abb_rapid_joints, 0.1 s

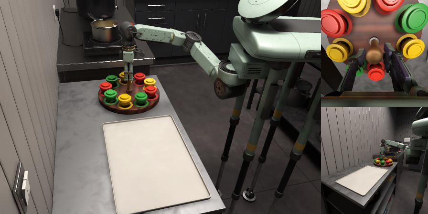R joints 70 103 -75 91 -77 104 -156, 709 -206 940, 0 0 -100, 1 100 0, 42. Torso joints 584. Base. Camera 626 1120 1657, -6 -82 -57, -100 4 5
MoveAbsJ [70.1,102.6,-75.1,90.8,-76.7,104.0,-155.5], vmax, fine, tool0;
g_MoveTo 42.1;
Set_torso [584.0];
Set_base [0.0,0.0,0.0];

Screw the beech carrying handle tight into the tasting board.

MoveAbsJ [70.0,102.6,-75.1,90.7,-76.7,104.1,-155.9], vmax, fine, tool0;
Set_base [0.1,0.0,0.0];
